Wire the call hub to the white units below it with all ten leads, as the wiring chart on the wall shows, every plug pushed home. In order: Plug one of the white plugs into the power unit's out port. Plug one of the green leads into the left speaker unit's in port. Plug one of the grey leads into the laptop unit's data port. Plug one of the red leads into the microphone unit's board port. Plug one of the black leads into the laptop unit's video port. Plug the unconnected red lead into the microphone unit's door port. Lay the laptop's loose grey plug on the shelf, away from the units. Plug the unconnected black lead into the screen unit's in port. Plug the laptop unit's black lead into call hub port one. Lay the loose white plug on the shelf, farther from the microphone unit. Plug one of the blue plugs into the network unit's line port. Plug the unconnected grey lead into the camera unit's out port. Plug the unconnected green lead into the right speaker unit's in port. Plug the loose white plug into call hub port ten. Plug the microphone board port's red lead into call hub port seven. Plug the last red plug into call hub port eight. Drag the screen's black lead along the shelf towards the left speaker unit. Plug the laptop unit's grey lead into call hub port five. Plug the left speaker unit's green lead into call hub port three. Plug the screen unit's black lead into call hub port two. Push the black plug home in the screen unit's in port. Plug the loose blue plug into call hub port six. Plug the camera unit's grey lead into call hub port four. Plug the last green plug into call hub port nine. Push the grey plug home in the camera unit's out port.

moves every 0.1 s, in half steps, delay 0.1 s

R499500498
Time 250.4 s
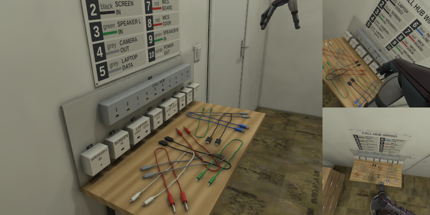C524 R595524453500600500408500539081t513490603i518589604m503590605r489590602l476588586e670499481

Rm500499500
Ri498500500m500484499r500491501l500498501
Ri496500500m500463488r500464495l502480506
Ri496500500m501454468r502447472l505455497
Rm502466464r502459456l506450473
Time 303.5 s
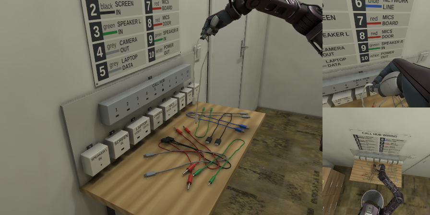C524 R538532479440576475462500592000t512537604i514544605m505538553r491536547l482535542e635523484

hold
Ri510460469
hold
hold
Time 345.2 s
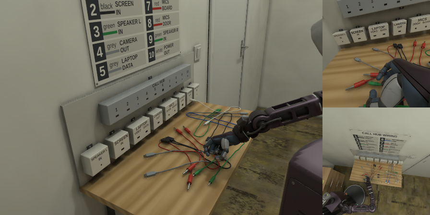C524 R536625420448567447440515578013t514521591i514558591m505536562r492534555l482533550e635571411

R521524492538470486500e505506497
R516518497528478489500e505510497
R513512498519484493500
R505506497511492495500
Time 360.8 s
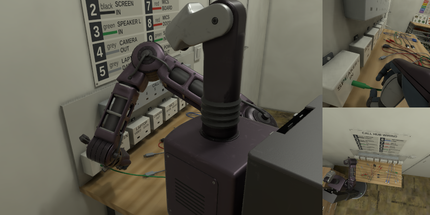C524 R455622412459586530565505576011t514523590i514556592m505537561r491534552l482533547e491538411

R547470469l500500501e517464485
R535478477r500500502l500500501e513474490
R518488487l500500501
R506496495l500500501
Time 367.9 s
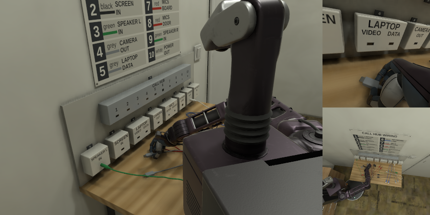C524 R484643455453587486472500596006t515526590i516551591m505536560r491534554l482533548e570576421

R505466502t501508496r500500498l501500498
R510444502m500500497r500500498l500500498
R516428501r500500498l500500498e514432496
R521420499e521426492
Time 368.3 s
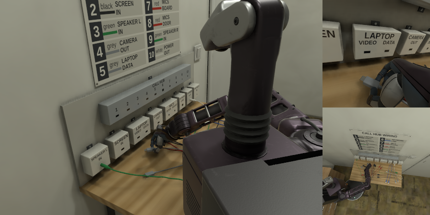C524 R485637455453587486472500596006t515526590i515551591m505537557r492534551l483533546e571572421

R525426497t501510495m500500498r500500498l500500498
R527448492t501509496m500500498l500501498
R526470485501498497500i502492495m500500498r500501498
R516486488m500501498
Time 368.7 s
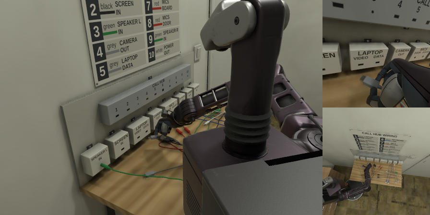C524 R491623455453587486472500596006t515526590i515551591m505537555r492534549l482534543e577559419

Rt500509496r500501499l500501499
Rt501511495i502489495r500501499
hold
hold
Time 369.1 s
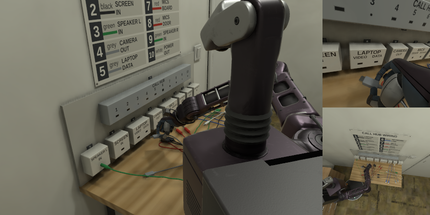C524 R492622454453587486471500596006t515526590i517551591m505538553r492535548l482535542e579557419

hold
hold
R499500498500502500500
R498504501500510500500
R498510505500520500500e490508502
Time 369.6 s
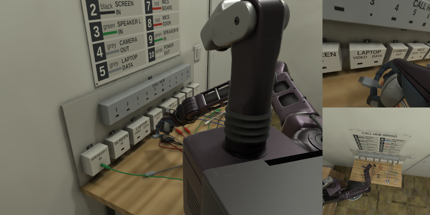C524 R492622454453587486471500596006t515526590i518551592m505538553r492536547l482535542e579557419

R498516510499534498500e475500503
R500518513501548497500e461494503
R501516517501562497500t502512495i500489494e445488502
R506514522501576497500t502514494i500486492e423478497
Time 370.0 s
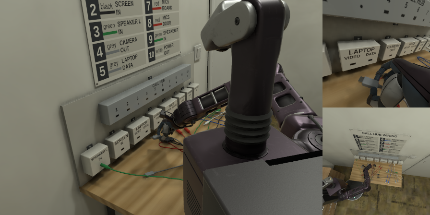C524 R492625456452588496493500600006t515526590i518551592m505538553r492536547l482535542e575558419

R512504525501588497500t502517492i500484490e407472491
R516492524501586497500t503519490i501482488e412476487
R514486515501566497500t503521488i503480486e434484487
R508488507498540496500t503524485i504479484e458492491
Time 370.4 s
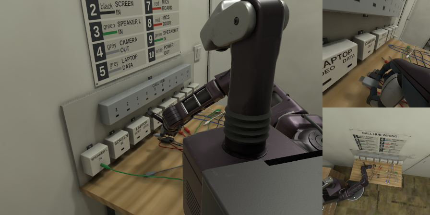C524 R495626462458588522547500588006t516526590i516551592m505538553r492536547l482535542e559554418

R503494501499518498500
Rt502520489i504482488r499501499
Rt502515492i503486492m500501498l500501499
Rt501511494i502489494m500501499
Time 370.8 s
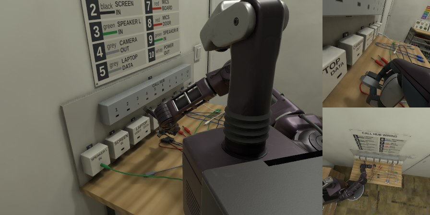C524 R496625464463588529562500578006t516526591i515551592m505538553r492536547l482535542e554553417

hold
R490504502501492497500l500499501
R476514514505482496500e497530508
R462518523505478496500e494544510
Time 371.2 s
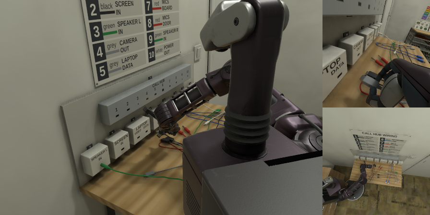C524 R496625464464589529561500579007t516526591i515551592m505538552r491536546l481536542e553553417

R457514527503484496500t501513494i503488493m500499501e488550508
R467506518501490497500t501515492i503486491e486538504
R484502508502496499500t501517491i501484489
Rt502516492
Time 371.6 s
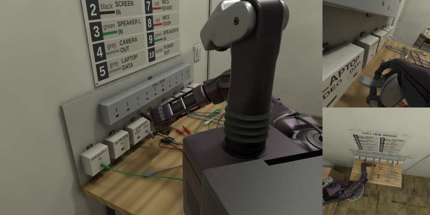C524 R488628469463589526551497586006t516526590i520551592m505538553r491536547l481535542e551562419

R499498498t502511495i500489494m500501499
hold
hold
hold
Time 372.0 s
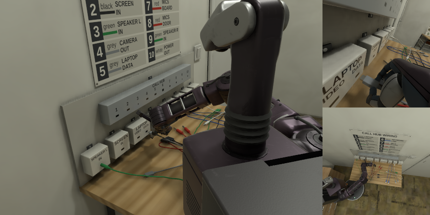C524 R488628469463589526551496586006t516526591i515551592m505538552r491536547l481535542e551562419

R496498500500498500500
R493498503e501512502
R489500505500498500500e501516502
R489500505e499522503
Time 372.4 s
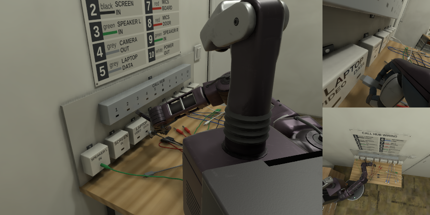C524 R487628470463589526550496586007t516526591i515551592m505539552r491536547l481535542e551563419

R489498505e496512500
R490498502
R490496502t501513494i503488493m500499501
Rt501515492i503486491
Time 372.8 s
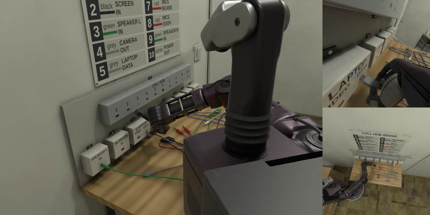C524 R486628471463589525550496587007t516526591i515551592m505539552r491536547l481535542e550566419

Rt502517491i502483489
Rt503519489i500481486
Rt504521488i503479485
Rt504523485i505478483
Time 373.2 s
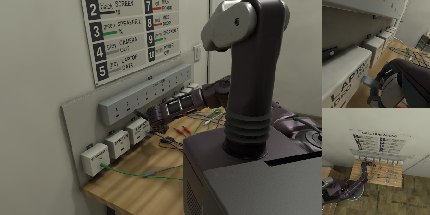C524 R485628471462589525550496587006t515526590i515551592m505538553r491536547l481535542e550566419

hold
hold
hold
hold
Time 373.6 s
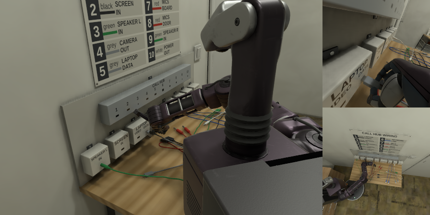C524 R485628471462589525550496587006t515526590i515551592m505538553r491536547l481535542e550566419

hold
hold
hold
hold
